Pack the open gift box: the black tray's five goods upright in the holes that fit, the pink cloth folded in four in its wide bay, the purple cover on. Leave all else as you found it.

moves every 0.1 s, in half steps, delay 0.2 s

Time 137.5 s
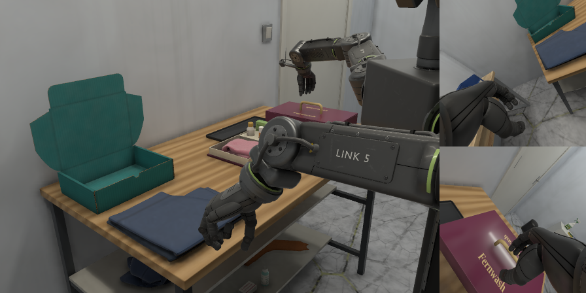C522 R588597651500600496550503586036t513515605i518563606m504564606r490564602l477565592e611543565 L502591377503600499596497471030t512482604i519440606m505440605r492466555l482467550e574538315

R544534523504520498500
R521528512504510498500
hold
R504504500
R502500498500500500500
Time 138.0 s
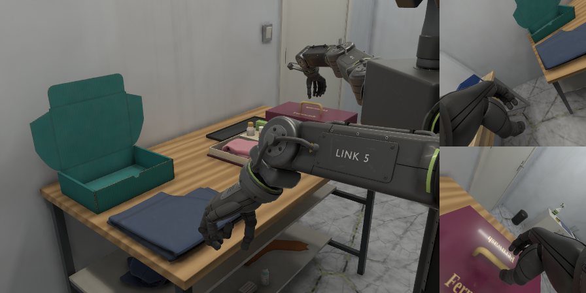C522 R599603658499600500566501575036t513515605i518563606m504564606r490564602l477565592e601551567 L502591377503600499596497471030t512482604i519440606m505440605r492466555l482467550e574538315

hold
hold
hold
hold
hold
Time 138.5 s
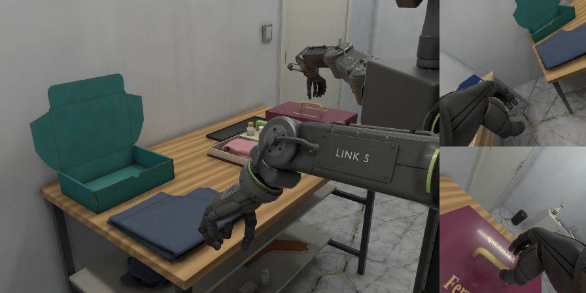C522 R599603659500600500566500575036t513515605i518563606m504564606r490564602l477565592e600551567 L502591377503600499596497471030t512482604i519440606m505440605r492466555l482467550e574538315

hold
R502496496
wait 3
R500516496500502500500t500501500i500498500m500498500r500498500
R498534496t500502500m500499500r500496500l500496500
R496544496t500507499i500495499m500498499
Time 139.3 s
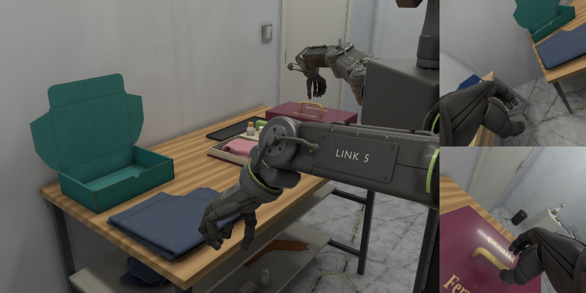C522 R599603658500600500566500575036t513515605i518563606m504564606r490564602l477565592e601551567 L502591377503600499596497471030t512482604i519440606m505440605r492466555l482467550e574538315

R498540498t500501500i500498500
R500528498t500506499i500496499m500497499
R502514498t500500501i500501500m499499500
Rt500503500i500498500
Rt500498500i500501500m500499500
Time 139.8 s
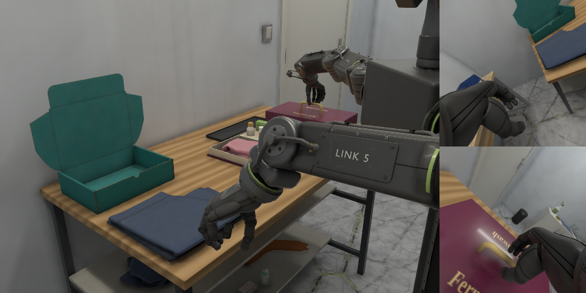C522 R598611658500600500566500575028t513519604i518559605m504561605r490561602l477561592e599554567 L502591377503600499596497471030t512482604i519440606m505440605r492466555l482467550e574538315

Ri500501500m500499501
hold
hold
Rt500503500i500498500m500497500r500497500l500497500
Rt500505500i500496500m500494499r500494500l500495500
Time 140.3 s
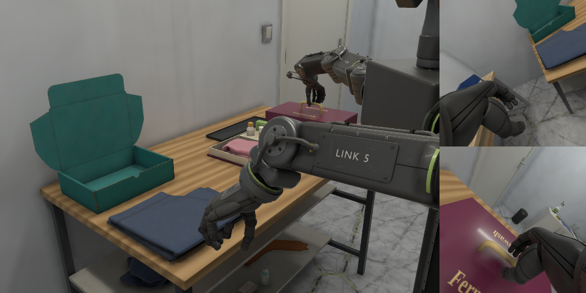C522 R599611658500600500566500575028t513519604i518560605m503560606r490561602l477561592e598555567 L502591377503600499596497471030t512482604i519440606m505440605r492466555l482467550e574538315

Ri500496500l500495500
Rt500504500i500496500m500495500r500494500l500495500
Rt500503500i500496500m500496500r500494500l500494500
Rt500503500i500496500m500495500r500494500l500494500
Rt500504500i500496500m500495500r500494500l501494500
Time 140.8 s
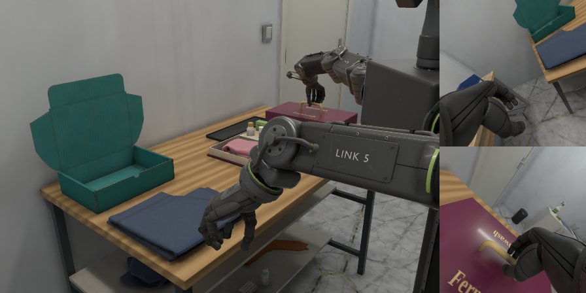C522 R599611658500600500566500575017t513524604i518555605m503553605r490553602l476555592e598555567 L502591377503600499596497471030t512482604i519440606m505440605r492466555l482467550e574538315

Rt500504500i500495500m500495500r500499499l501494500
Rt499500500i500495500m500495500l500494500
Rt500499500i500495500m500500499
Ri500495500
Rt501506498i500499499m500498499l500499500
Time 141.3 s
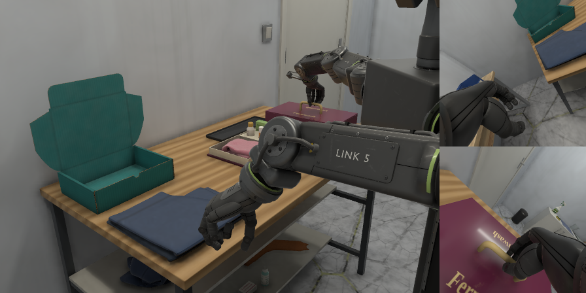C522 R599611658500600500566500575009t512526605i518548606m503548606r490549602l477545592e598555567 L502591377503600499596497471030t512482604i519440606m505440605r492466555l482467550e574538315

Rt501512497i500497498m500496499
Rt501514496i499496498m500495499
R502494498t501512497
R502476498t501510497i499494498m501495498
R502452496
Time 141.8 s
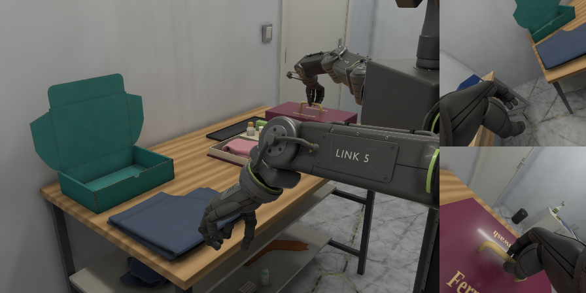C522 R599611658500600500566500575007t513528604i518548605m503548606r490550602l476544592e598555567 L502591377503600499596497471030t512482604i519440606m505440605r492466555l482467550e574538315

R502424496t500510497
R502406496
R502394496
R498394496502498500500
R485398486500488500500
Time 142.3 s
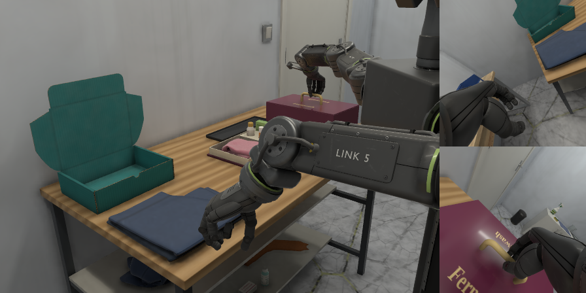C522 R599599658500600500567500575006t513528604i517548606m504547605r490550602l476544592e601550567 L502591377503600499596497471030t512482604i519440606m505440605r492466555l482467550e574538315

R468410477500478500500
R451434465498466500500e552444483
R439460453498458500500e554442480
R431482448496452500500e548450479
R428492444496450500500
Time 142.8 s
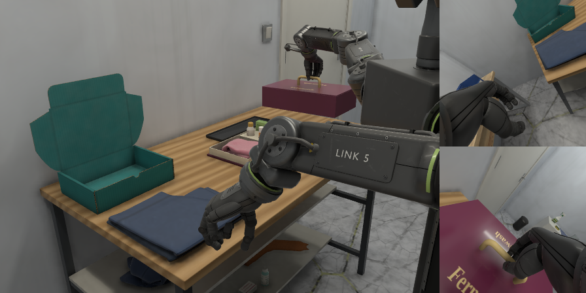C522 R593581655501600500556500583006t513528604i517548606m504547605r490550602l476544592e607541565 L502591377503600499596497471030t512482604i519440606m505440605r492466555l482467550e574538315

R425496446496450500500
R425496446496448500500
R427496446494448499500t499509497m500495498
R425496446494448499500
R426494444494450499500
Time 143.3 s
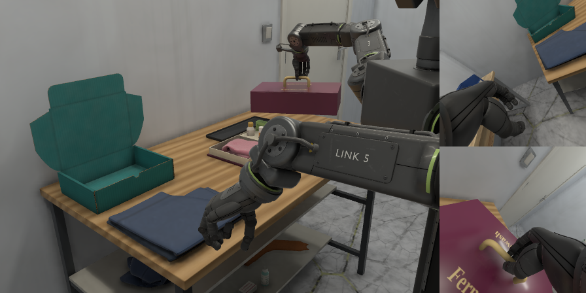C522 R577580644503600498524501597006t513528604i517548606m504547605r490550602l476544592e616533561 L502591377503600499596497471030t512482604i519440606m505440605r492466555l482467550e574538315

R426494444496450500500
R425494446496450500500
R427496446496450500500
R427496446494450499500
R425494446496450500500
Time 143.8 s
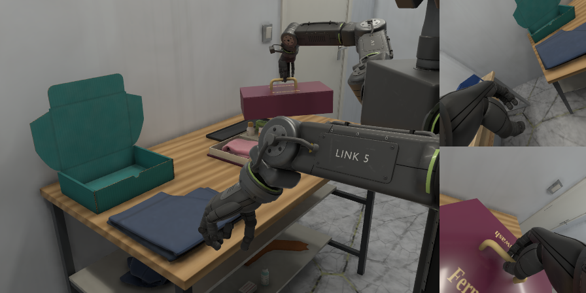C522 R562579633506600497488504599006t513528604i517548605m503547605r490550602l476544592e618532560 L502591377503600499596497471030t512482604i519440606m505440605r492466555l482467550e574538315

R425494446496450500500
R425494446496450500500
R427494448496450500500
R427494446496450500500
R429494448496450500500
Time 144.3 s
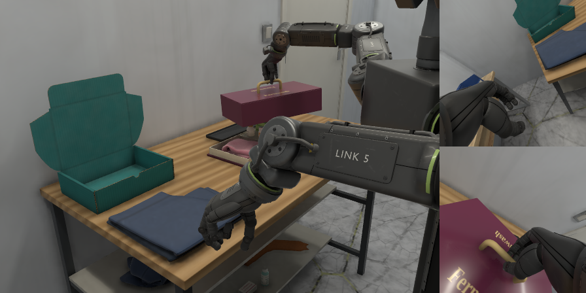C522 R546578623508600497454507589006t513528604i517548605m503547605r490550602l476544592e617534561 L502591377503600499596497471030t512482604i519440606m505440605r492466555l482467550e574538315

R429496448496452500500
R438512455496458500500
R448530462496464500500
R469550475498476500500t498509497
R486560484
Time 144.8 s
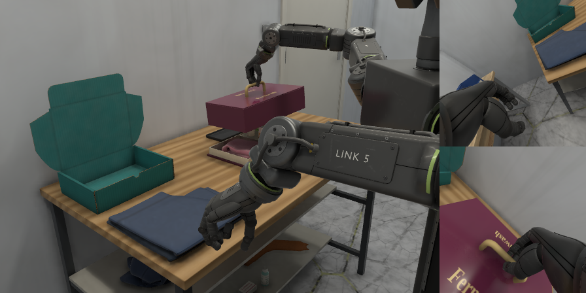C522 R531579613510599497427509568006t513528604i517548605m503547605r490550602l476544592e611538564 L502591377503600499596497471030t512482604i519440606m505440605r492466555l482467550e574538315

R497560494
R500552496
R502536498
R502520498
Rt500510497i501496498m500494497
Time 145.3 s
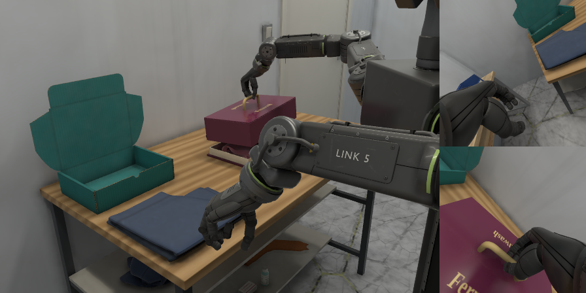C522 R528591610511599498422510562007t511527604i517547605m503547606r490550602l476544592e609540565 L502591377503600499596497471030t512482604i519440606m505440605r492466555l482467550e574538315

hold
hold
hold
R492506499499508494500
R484518500499514488500
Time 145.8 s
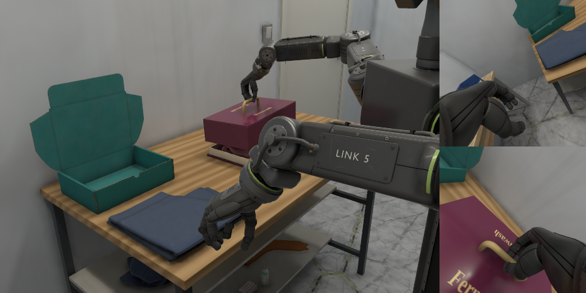C522 R528593610511599497422510562006t512527604i518547605m502547605r490550602l476544592e609540565 L502591377503600499596497471030t512482604i519440606m505440605r492466555l482467550e574538315

R482526500
R486528499
R494526497500502498500
R500524496
R502518496
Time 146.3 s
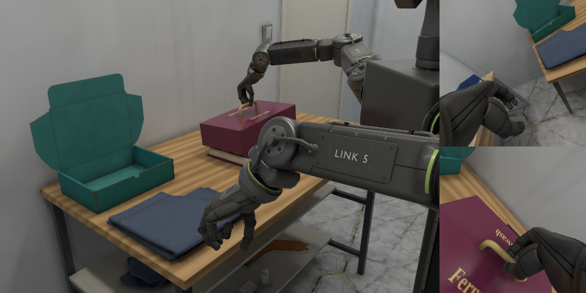C522 R525598611516599496427515566006t512527604i518547605m502546605r490550602l476544592e603543566 L502591377503600499596497471030t512482604i519440606m505440605r492466555l482467550e574538315

R500514498
R500506498
hold
Rt501510497i499496499m501494497
hold
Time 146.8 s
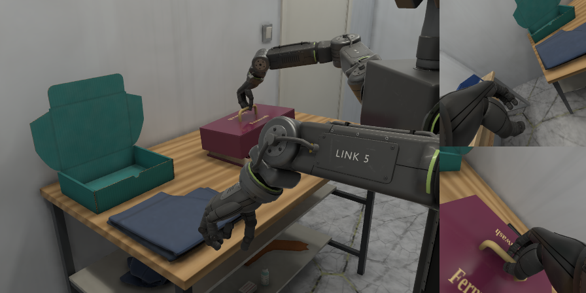C522 R524602611516599496427515566006t512527604i518547605m502547605r490550602l476544592e602543566 L502591377503600499596497471030t512482604i519440606m505440605r492466555l482467550e574538315

hold
R508498499496498496500
R512500499495494493500
R518500498
R524498499
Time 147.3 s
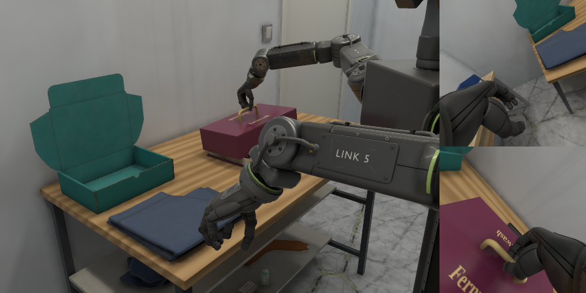C522 R525602610517598495427516566006t513528604i518547605m503546605r490550602l476544592e602543566 L502591377503600499596497471030t512482604i519440606m505440605r492466555l482467550e574538315

R524498499
R522500500
R516504500
R514508498502500502500
R513510495501500506500
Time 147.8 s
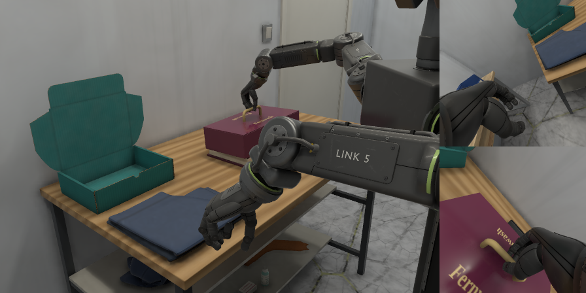C522 R529602611519598494425518564006t513527604i518547605m503546605r490550602l476544592e604542565 L502591377503600499596497471030t512482604i519440606m505440605r492466555l482467550e574538315

R513512495501500508500
R513514493501500510500
R511516493503500510500t499507498l501499499
R511520495503500510500l501498499
R509522495501500510500l501498499
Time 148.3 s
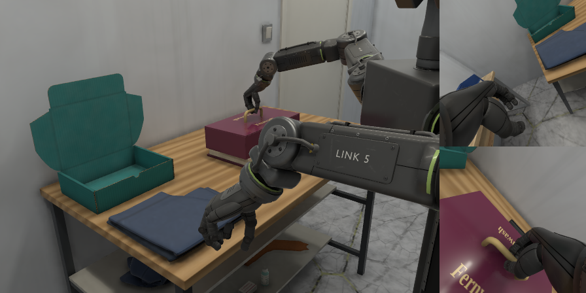C522 R531605610515599495424514564001t513531603i518545604m503544604r490550602l476544592e607541565 L502591377503600499596497471030t512482604i519440606m505440605r492466555l482467550e574538315

R506520497501502508500t502506498i500498499m500501501
R504516496501502506500
R504510496
Rt501504499
hold
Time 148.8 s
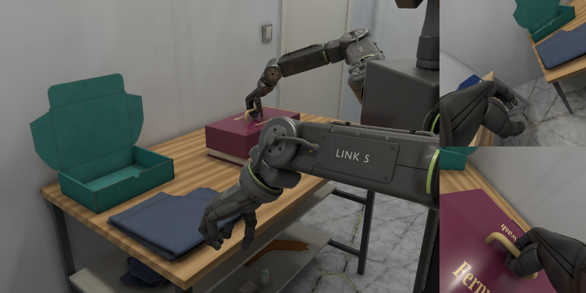C522 R532609610509600497424509564000t513535602i518544604m503542604r490550602l477543591e610540564 L502591377503600499596497471030t512482604i519440606m505440605r492466555l482467550e574538315

hold
Rl500501500
Rt501499500i500501500m500503501r500502500l499503501
Rt500491501i500508501m500510501r500506500l499509501
Rt500486502i500513501m500514501r500508500l499512501
Rl500512499
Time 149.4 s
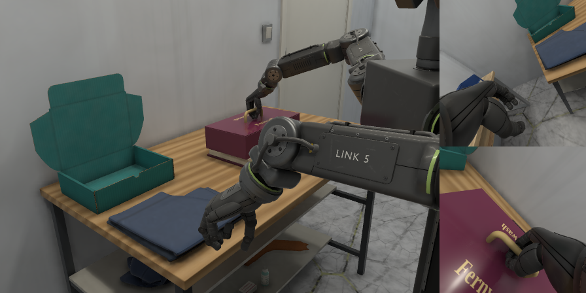C522 R532610610509600497424509564000t513535602i518545604m503544604r490551602l477546592e610540564 L502591377503600499596497471030t512482604i519440606m505440605r492466555l482467550e574538315

Rt500493501l500508499
hold
Rt500499500l500501500
R502496498500500502500
R500484500501500506500
R500470500503500510500
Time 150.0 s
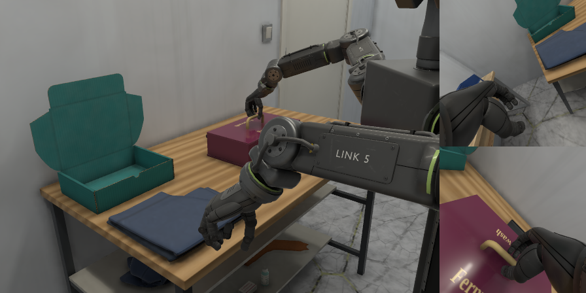C522 R532610610509600497424508565023t513521605i518557605m503557605r490558602l476560592e610540564 L502591377503600499596497471030t512482604i519440606m505440605r492466555l482467550e574538315

R500462500505498513500
R500462498505498513500
R500470500505500511500
hold
hold
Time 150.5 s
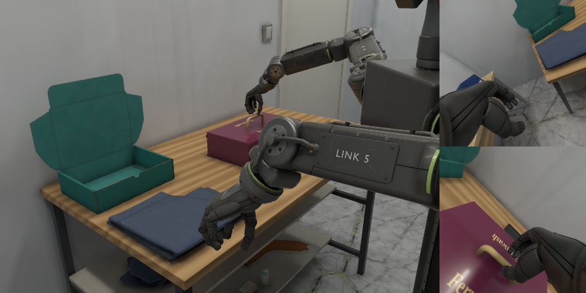C522 R531605610502600499423502564023t513521604i518557605m503557605r490558602l477560592e613539563 L502591377503600499596497471030t512482604i519440606m505440605r492466555l482467550e574538315

hold
hold
R504478496t500497500i500503500m500503500r500503500l500503500
R507456495t500491500i500509500m500509500r500509500l500508500
R510436485t500490500i500510500m500510500r500510500l501508500
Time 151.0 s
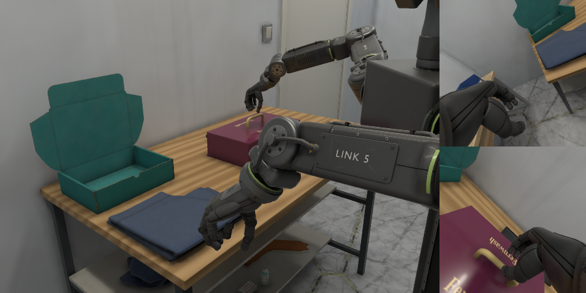C522 R531603610499600500424499564023t513521604i518558605m503557605r490558602l477560592e614538563 L502591377503600499596497471030t512482604i519440606m505440605r492466555l482467550e574538315

R515428473l500506500
R520428460l500504500
R525432450
R525442450
R523454456e536486482
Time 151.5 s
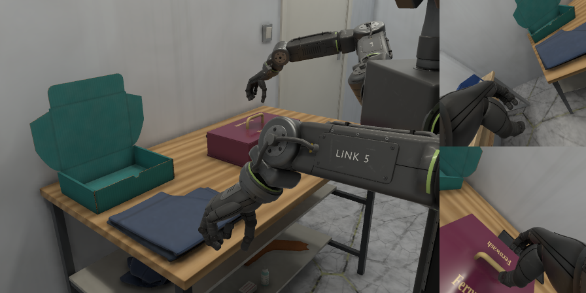C522 R533590606499600501424499565044t513511604i518568605m503568605r490568602l477570592e618534561 L502591377503600499596497471030t512482604i519440606m505440605r492466555l482467550e574538315

R515470469
hold
hold
hold
hold
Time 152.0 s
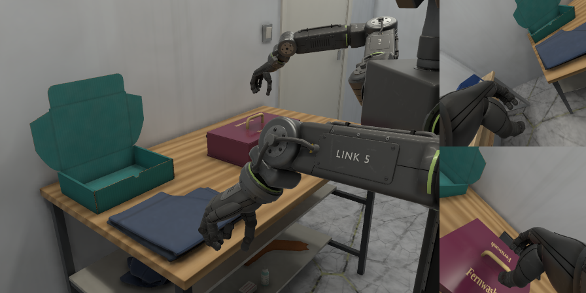C522 R537583599499600501424499565044t513511604i518568605m503568605r490569602l477570592e625531557 L502591377503600499596497471030t512482604i519440606m505440605r492466555l482467550e574538315

hold
hold
hold
hold
hold
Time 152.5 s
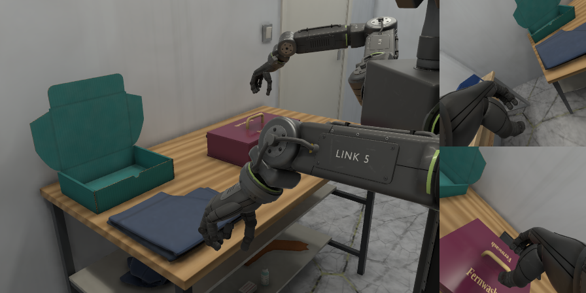C522 R537583599499600500424499565044t513511604i518568605m503568605r490569602l477570592e625531557 L502591377503600499596497471030t512482604i519440606m505440605r492466555l482467550e574538315

hold
hold
hold
hold
hold
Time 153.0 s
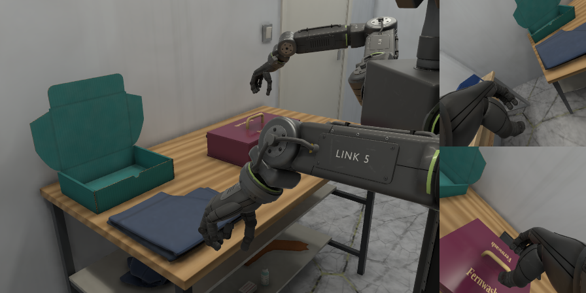C522 R537583599499600500424499565044t513511604i518568605m503568605r490569602l477570592e625531557 L502591377503600499596497471030t512482604i519440606m505440605r492466555l482467550e574538315

done
